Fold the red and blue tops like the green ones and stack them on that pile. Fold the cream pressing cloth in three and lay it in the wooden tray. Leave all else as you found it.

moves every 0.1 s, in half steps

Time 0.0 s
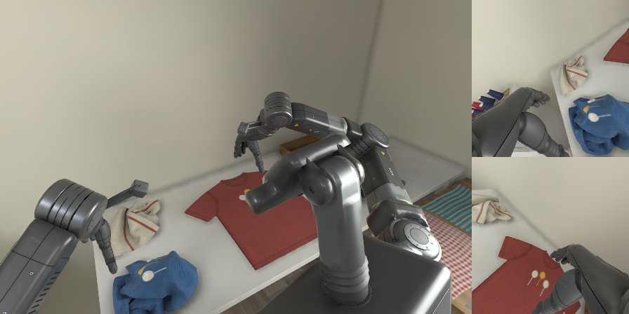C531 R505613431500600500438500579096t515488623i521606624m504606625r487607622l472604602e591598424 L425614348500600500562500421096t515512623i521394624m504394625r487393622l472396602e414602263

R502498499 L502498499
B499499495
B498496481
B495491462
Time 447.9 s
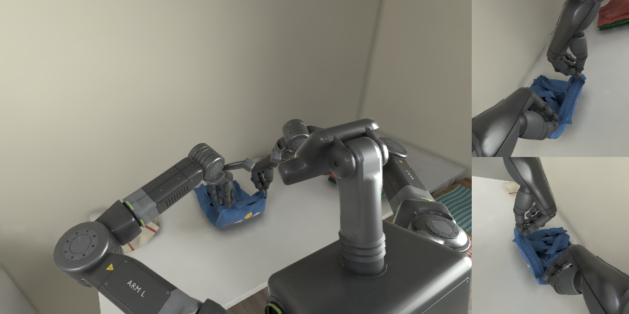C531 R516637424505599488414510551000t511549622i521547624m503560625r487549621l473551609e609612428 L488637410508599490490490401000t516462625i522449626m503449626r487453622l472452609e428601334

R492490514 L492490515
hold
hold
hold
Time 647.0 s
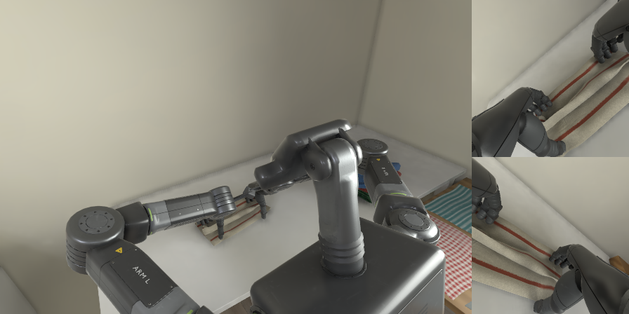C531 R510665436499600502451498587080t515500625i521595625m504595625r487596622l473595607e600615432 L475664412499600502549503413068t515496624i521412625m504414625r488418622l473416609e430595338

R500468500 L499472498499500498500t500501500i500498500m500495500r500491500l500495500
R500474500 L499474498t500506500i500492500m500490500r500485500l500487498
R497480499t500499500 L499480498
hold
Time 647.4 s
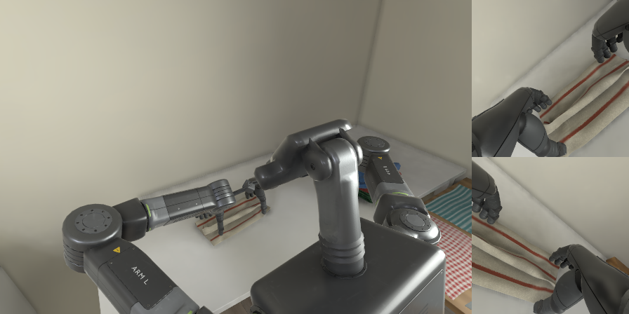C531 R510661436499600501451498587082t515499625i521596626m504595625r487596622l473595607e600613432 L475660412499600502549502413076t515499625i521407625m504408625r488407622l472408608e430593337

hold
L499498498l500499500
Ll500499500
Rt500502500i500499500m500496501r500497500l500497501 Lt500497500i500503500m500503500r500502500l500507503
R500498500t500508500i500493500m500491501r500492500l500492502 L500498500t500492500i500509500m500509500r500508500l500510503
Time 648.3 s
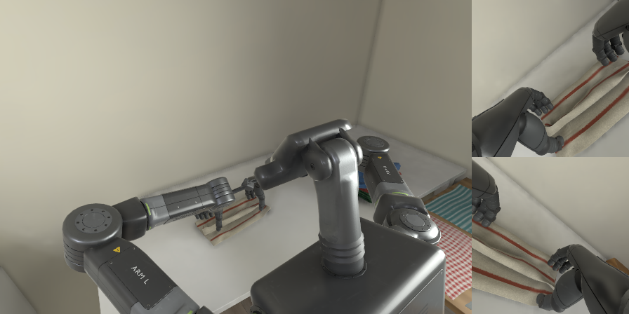C531 R510660437499600501451499587053t515512625i521582626m504578626r487579622l472579609e600613432 L474659413499600502549502413049t515486624i521422625m504422625r488419622l472422609e430593337

R496496505t500510500i500489500m500487500r500488500l500489500 L496498502t500490500i500512500m500512500r500512500l500512500
R494496506t500510500i500488500m500487500r500488500l500487500 L496498505t500490500i500512500m500512500r500512500l500512500
R495496507t500510500i500487500m500494500r500489500l500493500 L496496505t500490500i500511500m500511500r500513500l500505500
R495498507t500511500m500494500r500495500l500495500 L497496506t500490500i500505500m500505500r500506500l500504500e504494503
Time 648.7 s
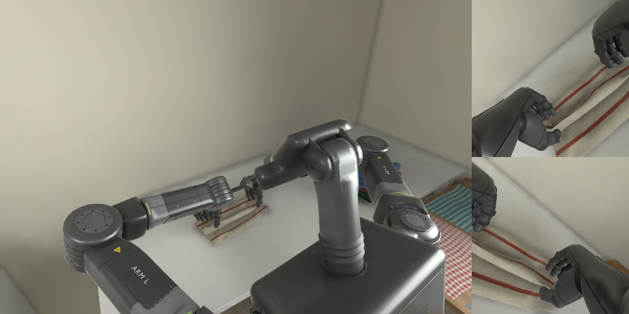C531 R509660438499600501451499587027t515524625i521567626m504565626r487564622l472566609e599613432 L473659415499600502549502413023t515475625i521436626m504436625r488435622l472434609e430594337

R495496507t500507499i500493499m500496499r500496500e496494500 L497496506t500499500m500501500r500505500
R495496507t500505499 L495496507t501491498i500506499m500503499
R495494507500500500500i500497499 L494496506t500498500i500502500m500502500
R495498507t501510497i500493498m500497499 L496498505t500494498i500503499m500502499
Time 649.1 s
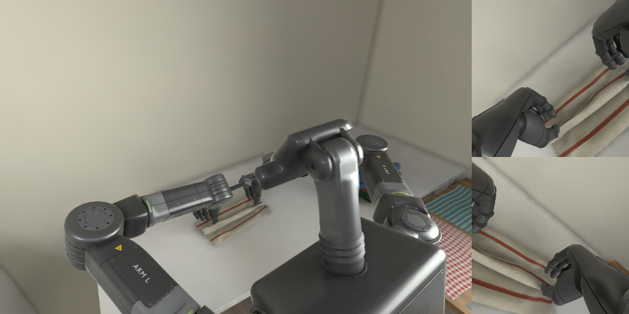C531 R508659440499600501451499587015t515531624i521561625m504561625r487562622l472564609e599612432 L472659416499600502549502413014t515468624i521440625m504439625r488438622l472436609e431593338

R495498507t500502500i500499500m500500501 L495498507t501483494i500508497m500505498
R495498507t500507498i500497499m500498499 L497498506t500498500i500501500m500501500
R495496507t499496502i500503501m500502500 L496498505t501492498i500504499m500502500
R496496505t500502500i500499500m500499499 L497496504t501488496i499506498m500503499
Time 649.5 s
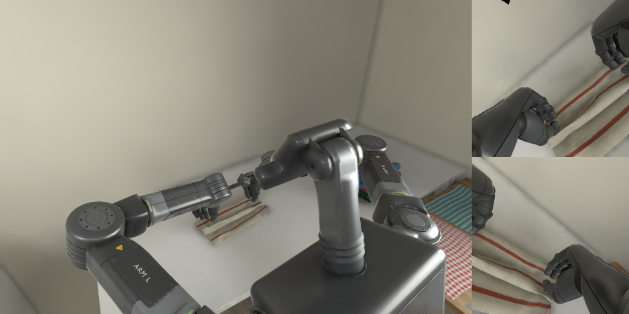C531 R507659442499600501451499587010t515535623i521559624m504560625r487562622l472564609e598612432 L471659418499600502549502413001t516459622i521444624m504441624r488438622l472436609e431593338

R496496505t501509497i500496499m500498499 L496496505t499507502i500496501m500498501
R496496505t500498501i500502501m500501501 L497496504
R497496504m500502501 L497498504
R497498504 L496498502
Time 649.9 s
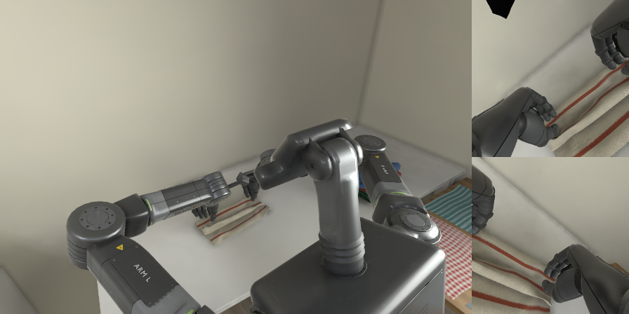C531 R506659443499600501451499587012t515534624i521561625m504561625r487562622l472564609e598612433 L471659419499600502549502413012t515467624i521440625m504439625r488438622l472436609e431593338

L496498502
R498498501
Li500499500
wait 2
R499502498 L501502497
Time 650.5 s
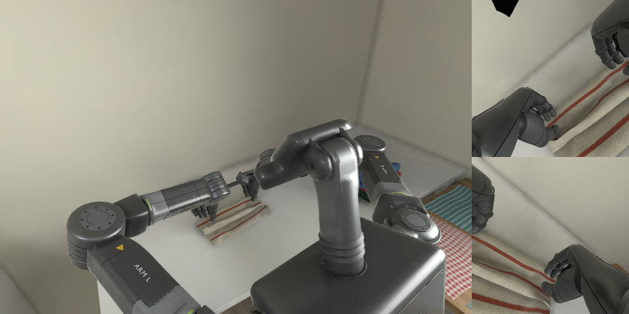C531 R506659444499600501451499587014t515533624i521561626m504561625r487562622l472564609e597612433 L471659419499600502549502413014t515468624i521439625m504439625r488438622l472436609e431593338

R499506498 L501506497498500501500
R501512497 L501512497
R501514497 L499516498
R501516497 L499518498
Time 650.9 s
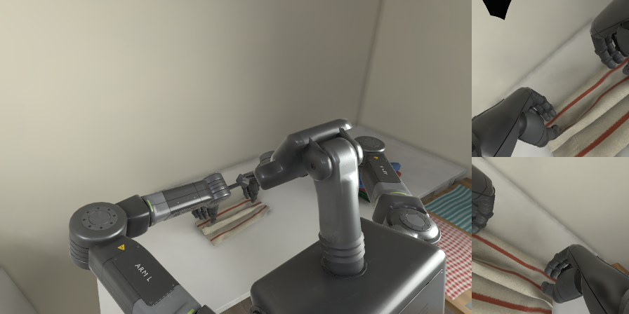C531 R506661444499600501451499587014t515533624i521561626m504561625r487562622l472564609e597613433 L471661419499600501549501413014t515468624i521438625m504439625r488438622l472436609e431595339

R499516498 L499516498
R499514498 L501514497
R499512498502500499500 L501512497
L501506497501500502500
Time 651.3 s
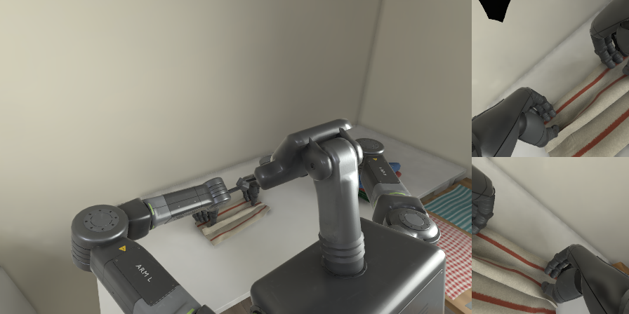C531 R506665444499600501451499587014t515533624i521561626m504561625r487562622l472564609e597615433 L471665419499600501549501413014t515468624i521438625m504439625r488438622l472436609e431597340

hold
hold
hold
R501498497
R501500497 L499500498
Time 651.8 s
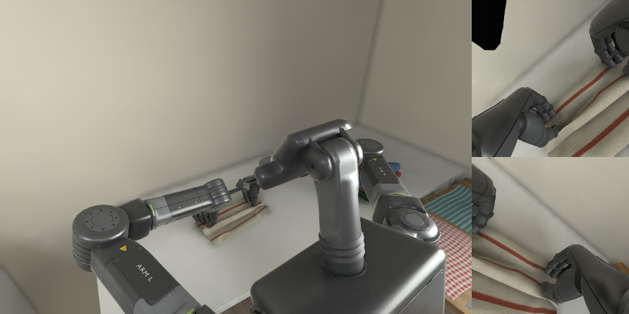C531 R506665444500600502451498587014t515533624i521561626m504561625r487562622l472564609e597615433 L471665419498600501549502413014t515468624i521438625m504439625r488438622l472436609e431597340

R499502498
R499502498
R499502498
R501502497
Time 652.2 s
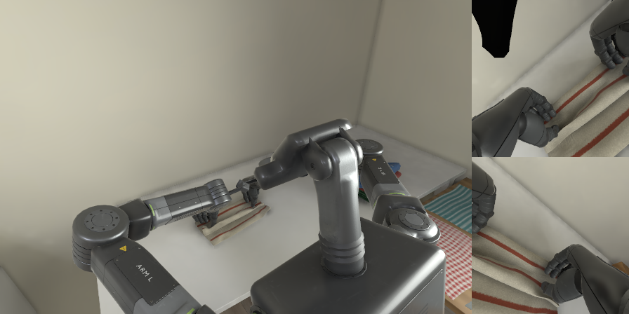C531 R505666444500600502451498587014t515533625i521561626m504561625r487562622l472564609e597615433 L471665419498600501549502413014t515468624i521438625m504439625r488438622l472436609e431597340

hold
L501500497
Rt500499500
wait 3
L499498498
hold
L499500498
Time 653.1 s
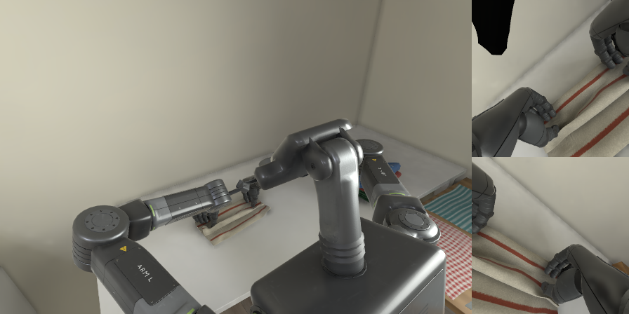C531 R506666444500600502451498587014t515533624i521561626m504561625r487562622l472564609e597615433 L471666419498600501549502413014t515468624i521438625m504439625r488438622l472436609e431597340

hold
hold
R501502497
hold
Rt500499500i500500499
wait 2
Rt501498500
Ri500500501
R499500498t501503499m500499499r500495500l500495500 L501500497
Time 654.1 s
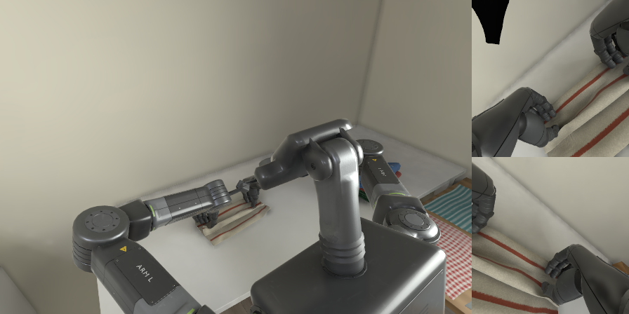C531 R506666444500600502451498587014t515532624i521562625m504561625r487562622l472564609e597616433 L471666419498600501549502413014t515468624i521438625m504439625r488438622l472436609e431597340

Rt501509498i500498499m500498499
Rt501514496i500495498m500496499
hold
R501500497t500506498
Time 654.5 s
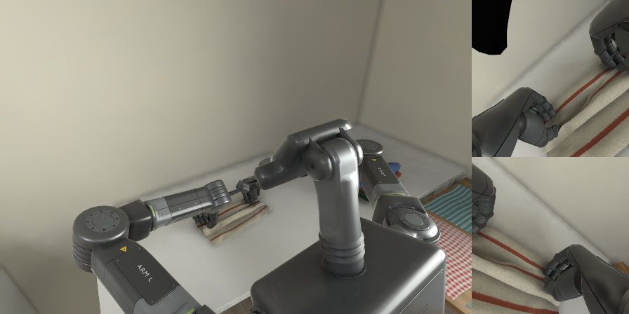C531 R505666444500600502451498587000t516544621i521557624m504558624r487557622l472559609e597616433 L471666419498600501549502413014t515468624i521438625m504439625r488438622l472436609e431597340

Rt500499501i500499500r500499500l500499500 L499500498
Rt500496502i500501501m500500501
Rt500495502i500502501m500501501l500499500
Rt499495502r500499500l500498500 Lm499499500
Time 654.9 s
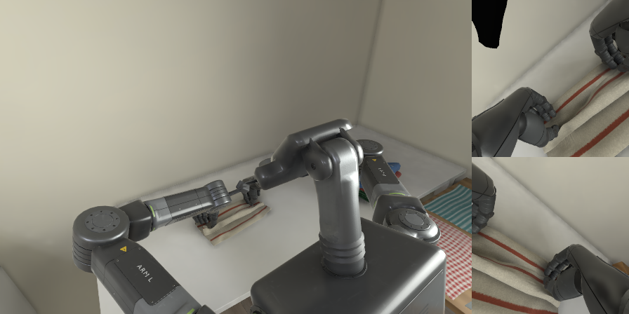C531 R506666444500600502451498587001t516541622i521558624m504557624r487556622l472558609e597616433 L471666419498600501549502413013t515468624i521439625m504439625r488438622l472436609e431597340

Rr500498500
Rt499496502i500502501
Lt501500501m500499501
Ri500502501 Lt501504501i500497501m500495501r500497500l500497500
R503500496t500489502i500509502m500508502r500509502l499508502 L503498496t501510500i500491500m500489500r500492500l500492500
R503502494t499472503i500525503m500524503r500522503l497522502 L503500494t501518500i500486500m500481500r500491499l500488500
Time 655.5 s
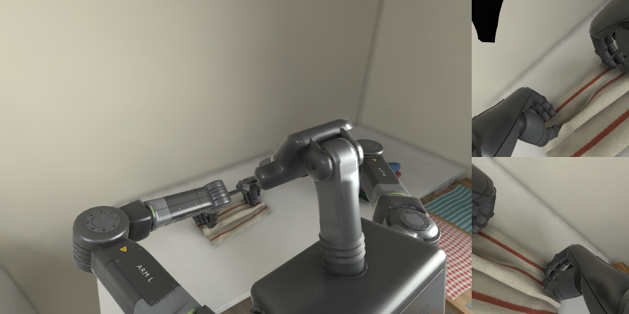C531 R506666444499600502451498587006t515538624i521559625m504559625r487556622l472558610e597616433 L471666419498600501549502413019t515469624i521436625m503435625r488435622l472433609e431598340

R503502494t500460501i500535501m500535501r500535501l499532499 L504500491t500525499i500481499m501479499r500485500l500485500
R505504493500500500500t500462499i500533498m500531499r501534498l501529496 L502500492t500530498i500481500m501476499r500481500l500482500
R505506493t501468496i500527496m500525497l502516496 L503500494t500531496i500482500m501474497r500484501l500483498
R503504494t501477496i500521496m500516497r500510498l502509497 L503498494t500529495i500485500m500482499r500483500l501486496
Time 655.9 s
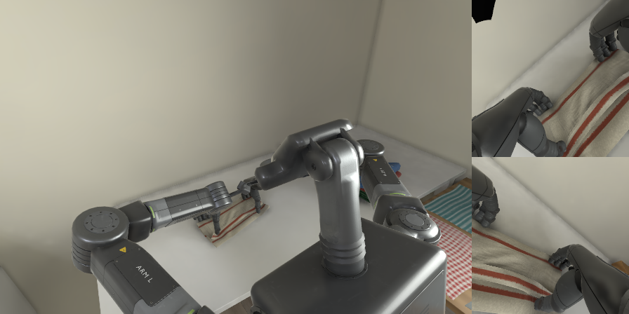C531 R506666443499600502451498587082t515498625i521595625m504594625r488594622l471592608e598616433 L471666418498600501549502413076t516501623i521413625m504406624r488415622l472410609e431598340

R502500492t500486496i500512497m500511498l501505498 L504498491t501520496m500495501r500488499l500492497
R504498491t500493498i500499500m500505499 L504496491t500502500m500503502r500492499
R503496489t500508502i500491502m500497501r500496500l501498501 L504496491t499489504m500505502
R504496491t500522504i500486503m500491502 L502496492t499486504l500498499
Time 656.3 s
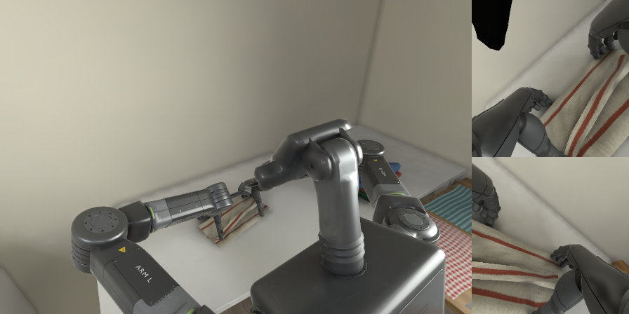C531 R507667441499600502451498587096t515487622i521601624m504604624r487596622l472597606e598616433 L472666417498600501549502413096t516514622i521404625m504402625r487403622l472403606e431597340

R502498492t500530504i500485503m500489502 L502498492t499490503
R503498494t500524502m500491501r500498500l500498501 L502498492
R505502493t500512500i500495500r500497500l500497501 L502500492t500497501
R505502493t500502499r500495500l500496501 L503500494t500498500
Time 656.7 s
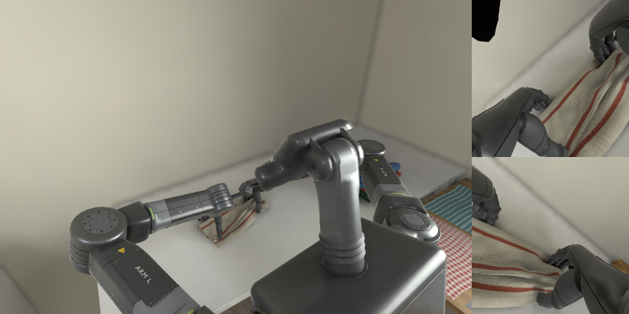C531 R508666440499600501451498587062t515513626i521587627m504593625r487592622l473593608e599616433 L473666415498600501549502413085t515504625i521404625m504403626r487403622l473404606e431597339

R505502493t500498499m500497500r500494500l500496501 L505500493
R502502492t500498499i500498499m500495499r500493500l500494501 L504498491
R504502491t500498500m500495500r500494500l500494501 L504498491
R504502491t500498500i500498500m500496500r500495500l500495500 L504498491
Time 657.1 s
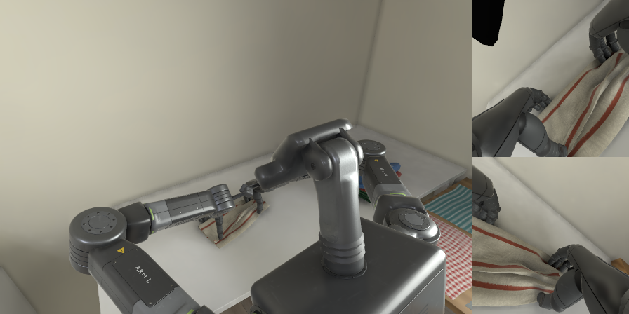C531 R508666439499600502451498587059t515513624i521585625m504588625r488584622l473586609e599616432 L473666414498600501549502413084t515502624i521404625m504403626r487403622l473404606e430597339

R505502493t500499500i500498500m500496500r500495500l500496500 L504498491
R504502491t500499500l500497500 L502498492
R504502491r500497500 L502498492t500501500
R504502491i500498500m500498500r500498500l500498500 L505500493
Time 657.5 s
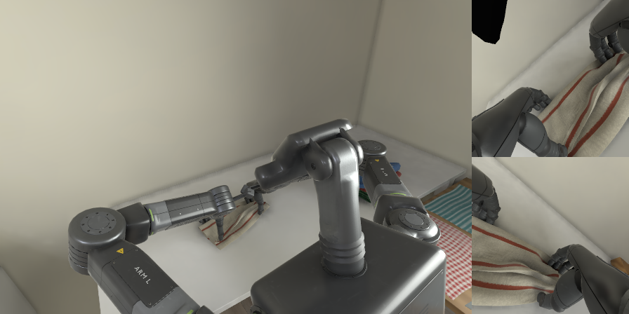C531 R509666438499600502451498587056t515513624i521583625m504585625r488580622l473581609e599616432 L474666413498600501549502413084t515503624i521404625m504403626r487403622l473404606e430597339

R504500491r500498500l500498500 L505500493
R504500491t500499500 L505498493
R504502491m500499500l500499500 L502498492
R505502493r500499500 L501498493
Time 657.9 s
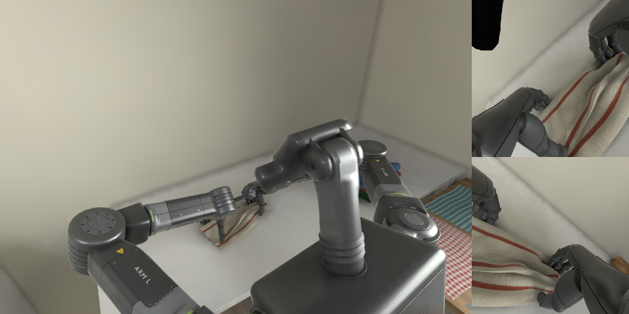C531 R510666437499600502451498587055t515513624i521582626m504584625r488578622l473580609e600616432 L475666412498600501549502413084t515503624i521404625m504403626r487403622l473404606e430597339

R503500494i500499500m500499500l500499500
Rt500499500r500499500
Rm500499500r500499500
Rl500499500 L501498497
Rm500499500 Lt501500500
Rr500499500
hold
Ri500499500
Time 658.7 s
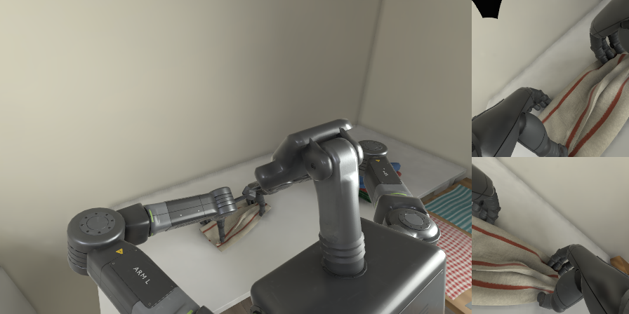C531 R510666436499600502451498587053t515513624i521581626m504582625r488576622l472578609e600616432 L475666411498600501549502413084t515503624i521404625m504403626r487403622l473404606e430597338

hold
Rm500499500
hold
R501496497t499500500 L501494497
R501484497t500501500 L501482497
R501470497 L499470498502500499500
R501458497m500499500l500499500 L499458498t499500500e499478489
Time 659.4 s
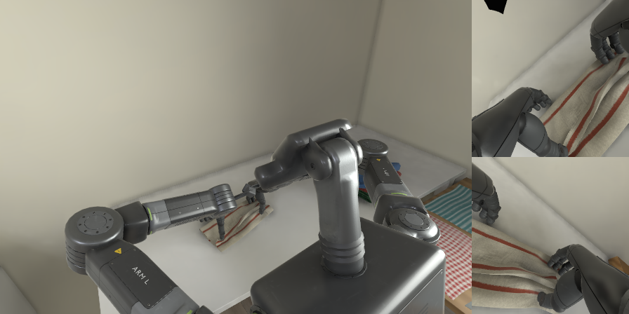C531 R510663436499600502451498587052t515514624i521580626m504582625r488576622l472578609e600615432 L475663411499600501549502413084t516503624i521404625m504403626r487403622l473404606e430596338

R502452499t500498500i500502500m500501500r500507500l500507500 L496452497e501474488
R506448503t500492500i500507500m500506500r500512500l500512500 L491448496e499474485
R511448508t500486500i500513500m500512500r500516500l500513499 L483448498e493478479
R517452511t500485500i500514500m500514500r500515500l501511497 L478452496e488482474
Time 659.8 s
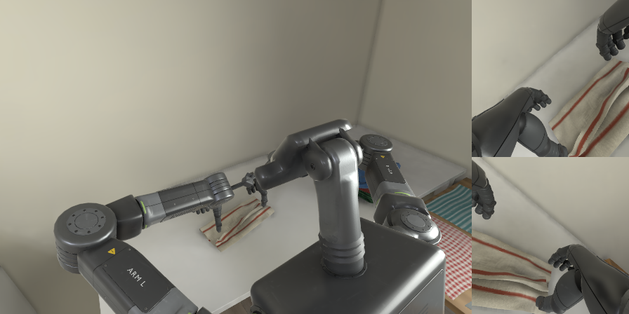C531 R512654437499600502451498587071t515504625i521590626m504590625r488590622l472591609e601611432 L473653411499600502549502413085t515503624i521404625m504403626r487403622l473404606e429591334

R518456513l500508497 L475458495e489486476
R519466515 L475466495e491488480
R515474510m500501500e518486495 L480474497
R509486504 L489486497
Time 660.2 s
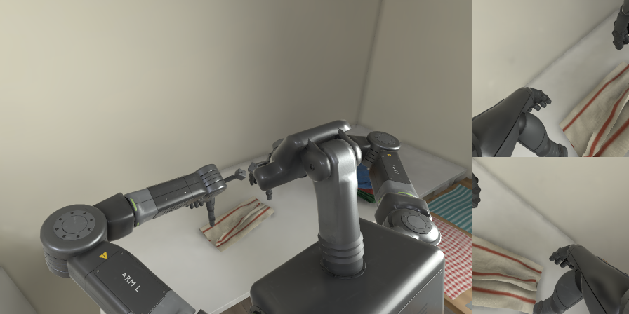C531 R515648440499600502451498587085t515497624i521597626m504597625r488597622l472597606e605609431 L469648411499600501549502413085t515503624i521404625m504403626r487403622l473404606e428588330

hold
hold
hold
R492498498500496500500t500502500i500499500m500497500r500499500l500498501 L503498501t500497500i500504500m500502500r500502500l500502501
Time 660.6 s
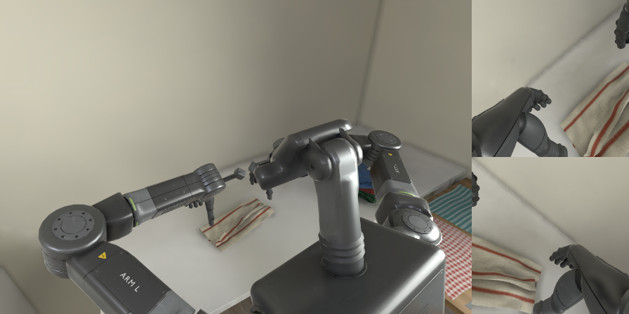C531 R515648440499600502451498587085t515497624i521597626m504597625r488597622l472597606e606608431 L468647411499600501549502413084t515503624i521404625m504403626r487403622l473404606e428587330

R485496494500494500500t500508500i500493500m500492500r500493500l500494503 L505498502t500492500i500509500m500507500r500508500l500507503
R480498493500492500500t500512500i500489500m500488500r500489500l500490503 L507498501t500488500i500513500m500511500r500512500l500511503
R478500494501492502500t500512500i500490500m500488500r500489500l500489502 L507500501t500488500i500513500m500512500r500512500l500511502
R478500494501490502500t500511500i500490500m500488500r500489500l500489501 L509502500t500489500i500513500m500512500r500512500l500512500
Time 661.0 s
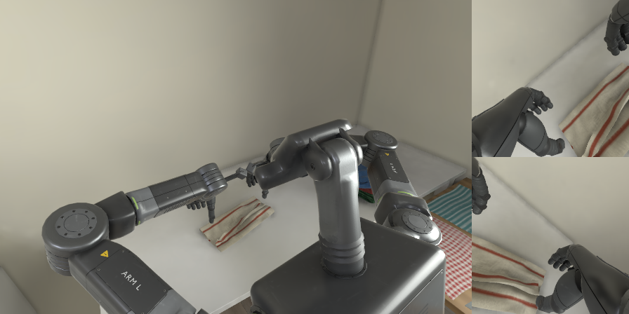C531 R511648439499600502446498584061t515509624i521586626m504584625r488585622l472585609e604608431 L469647411499600502549502413058t515491624i521418625m504415626r487416622l473416610e428587331

R477500492500490500500t500511500i500489500m500488500r500489500l500488500 L510502501t500489500i500512500m500512500r500512500l500510499
R476502493500488500500t500510500i500489500m500488500r500488500l500488500 L510502501501502497500t500490500i500511500m500512500r500512500l500510500
R476506493500488500500t500509500i500488500m500489500r500488500l500490500 L508504502t500490500i500504500m499507500r500505500l500505500
R476508493500486500500t500509500i500494500m500495500r500494500l500495500 L507508501t500496500i500503500m499506500r500505500l500504500
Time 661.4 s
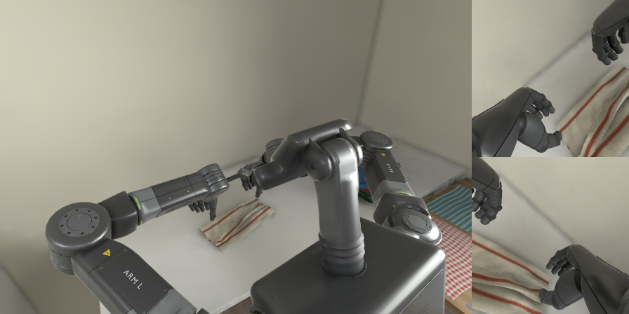C531 R507649438499600501440498580035t515521624i521572626m504569625r488571622l472572609e601609432 L471648412500600502548502412034t515479624i521429625m504428626r488427622l473427609e429588332

R475508491500486500500t500503500i500494500m500497500r500495500l500497500 L510510501t500497500r500503500
R476510493500486500500t500503500 L510512501500502500500t500498499m500502499
R478512494501486502500t500503499i500496499m500498500 L509512500t501487497i500507499m501504499
R481514494501484502500t501511497i500493498m500496499 L507514501t500498500i500501500m500501500
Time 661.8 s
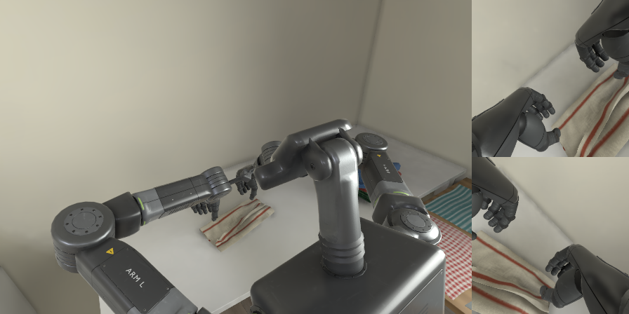C531 R502651437499600501432498574026t515526624i521567625m504567625r488568622l472570609e598610432 L473651413500600502547501412023t515471623i521434625m504432625r488430622l472429609e429589334

R483514493500484500500t500502500i500499500m499500500 L506516499t501491498i500505499m500503499
R488516495500484500500t500499501i500502501 L504518500500502500500t500505502i500497501m500499501
R491516496500486500500m500502501 L504518498t500504501m500499500
R494516497500486500500 L502518499
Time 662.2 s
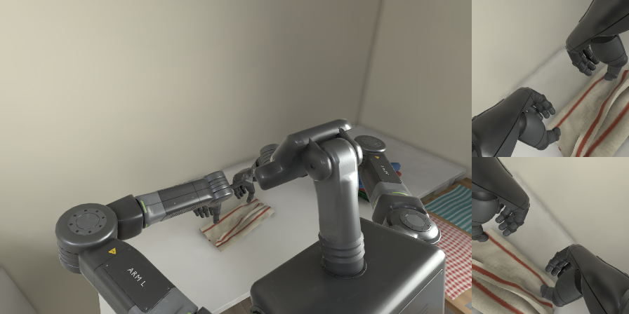C531 R500655436499600501425498566026t515527624i521567626m504568625r488568622l472570609e597612433 L474655413500600501547501412026t515474624i521432626m504432625r488430622l472429609e429591335

R496516497500488500500 L502516499m500499500
R498518496 L502518499
R501520497e503506501 L501520497
R501522497 L501524497
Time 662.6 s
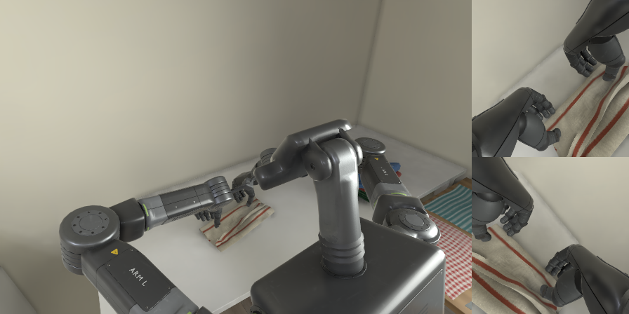C531 R499658436499600501422498563026t515527624i521567626m504568626r488568622l472570609e598614433 L474658413500600501547501412028t515475624i521432626m504431625r488430622l472429609e429594336

R501524497 L499524498
R501524497 L499524498e501510506
R501524497 L501522497
R499514498 L501514497
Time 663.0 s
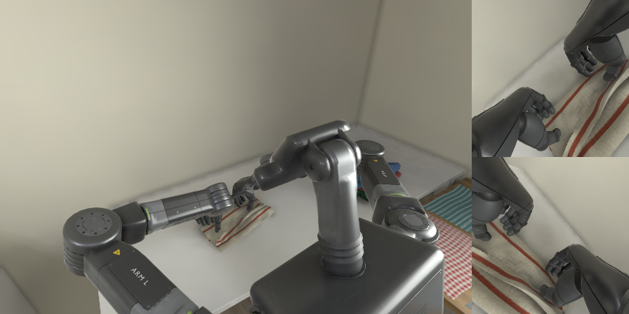C531 R499664436499600501422498563026t515527624i521567626m504568626r488568622l472570609e598616433 L474664413500600502547501411028t515475624i521432626m504431625r488430622l472429609e429596337

hold
hold
hold
R499498498 L499498498501506502500
R496498497500502500500 L498498496501510502500
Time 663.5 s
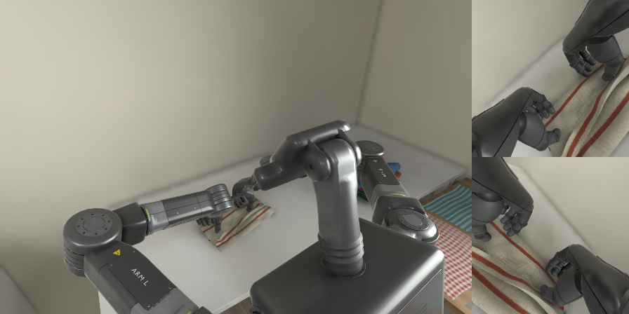C531 R499664436499600501422498563026t515527624i521567626m504568626r488568622l472570609e598617433 L474664413499600502545502411028t515475624i521432626m504431625r488430622l472429609e429596337

R491500496500504500500 L497500495500514500500
R490500494502506499500 L496500493500514500500
R490500494 L496500493500514500500
R493498495500504500500 L496498493501512502500
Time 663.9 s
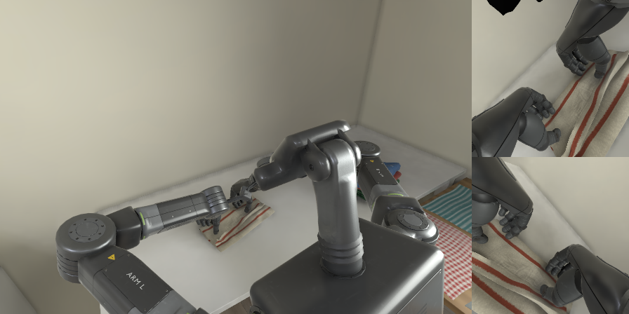C531 R497665436499600501424498565026t515527624i521567626m504568626r488568622l472570609e595617433 L473665412500600502536502407028t515475624i521432626m504431625r488430622l472429609e427597335

hold
hold
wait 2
R501500497 L500500500
R501502497 L500502500
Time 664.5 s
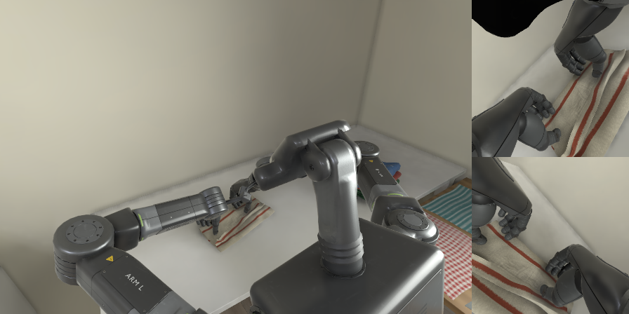C531 R497665435499600501425498566026t515527624i521567626m504568626r488568622l472570609e594617433 L473665412499600502534502406028t515475624i521432626m504431625r488430622l472429609e427597334

R502506499
R500506500 L501500497
R500504500 L501500497
R501504497 L501502497
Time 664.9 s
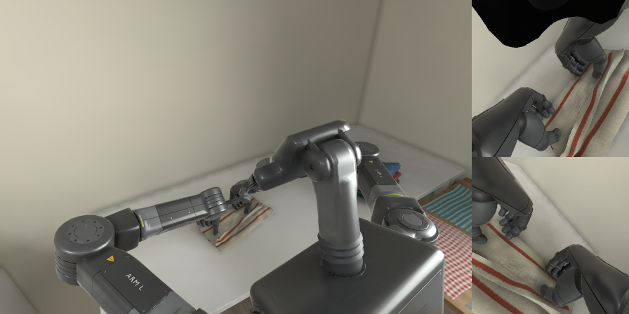C531 R497666436499600501425498566026t515527624i521567626m504568626r488568622l472570609e595618433 L473665412499600502534502406028t515475624i521432626m504431625r488430622l472429609e427598334

R501504497i501501500
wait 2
Ri500501500
Rt500499500
hold
Ri500501500m500499499 L499500498
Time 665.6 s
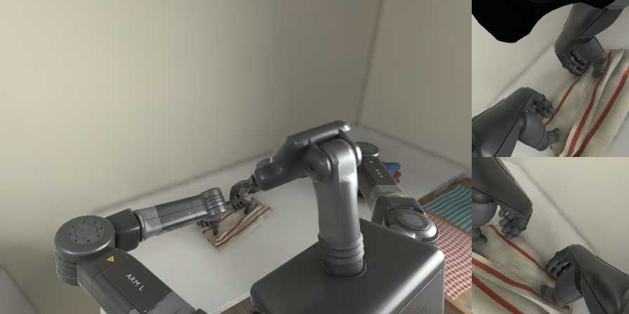C531 R497666435499600501425498566026t515526624i521567625m504568626r488568622l472570609e595618433 L473666412499600502534502406028t515475624i521432626m504431625r488431622l472429609e427598334

L499502498
hold
R501504497
L501502497
Rt501499500m500501501
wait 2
Rt500502500i500499500m500497500r500496500l501497500 Lt500498500i500504500m500503500r500503500l500503500
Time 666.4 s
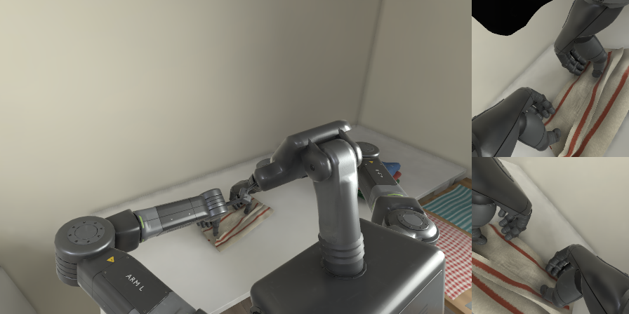C531 R497666435499600501425498566026t515526624i521567625m504567625r488568622l472570609e595618433 L473666412499600502534502406028t515475624i521431626m504431625r488431622l472429609e427598334

Rt500504500i500496500m500495500r500494500l501495500 Lt500495500i500506500m500505500r500505500l500505500
Rm500495500r500494499l500495500 Li500506500r500505500l500505500
Rt500504500i500496500m500495500r500494499l500495500 Lt500496500i500507500m500505500r500505500l500505500
Rt500504500i500496500m500495500r500494500l500495500 L499504498t500496500i500507500m500505500r500505500l500505500
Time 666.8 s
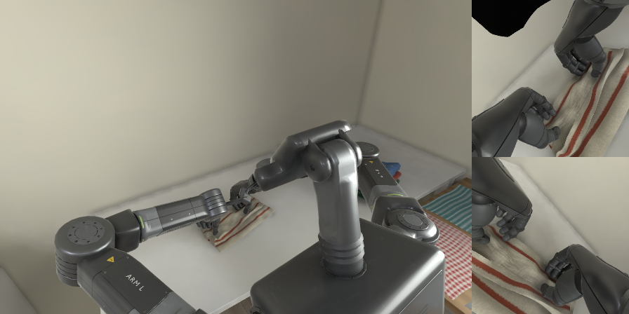C531 R497666435499600501425498566019t515529624i521563625m504562625r488561621l472564609e594618433 L473666412499600502534502406019t515471624i521437626m504436625r488436622l472434609e427598334

Ri500496500m500495500l500495500 Lt500496500i500507499m500505500r500505500l500505500
Rt500504500i500496500m500495500r500495500l500495500 Lt500496500i500508499m500505500r500505500l500505500
Rt500505500i500496500m500494500r500494500l500495500 L501502497t500496500i500507499m500505500r500505500l500505500
Ri500496500m500494500l500495500 L501502497t500496500m500505500r500505500l500505500
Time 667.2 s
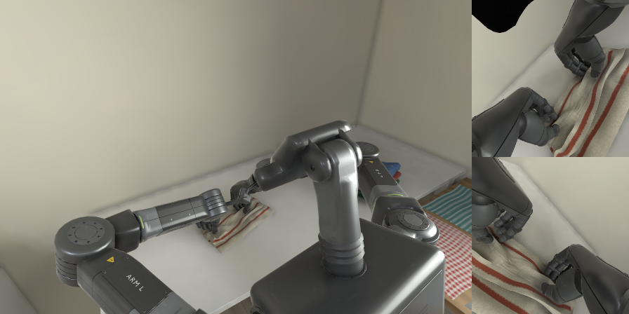C531 R497666435499600501425498566011t515531625i521559625m504557626r488554622l472558609e594618433 L473666412499600502534503406007t515466624i521445626m504443625r488442622l472441609e426598334

Rt500506500i500495500m500494500r500495500l500495500 Lt500495500i500506500m500505500r500505500l500505500
Rt500507499i500495500m500494499r500495500l500494500 L501504497t500495500i500505500m500505500r500505500l500505500
Rt500507499i500495500m500494499l500494500 Lt500495500i500506499m500505500r500505500l500505500
R502504499t500508499i500495499m500494499 Lt499494500m500505500r500505500l501505500
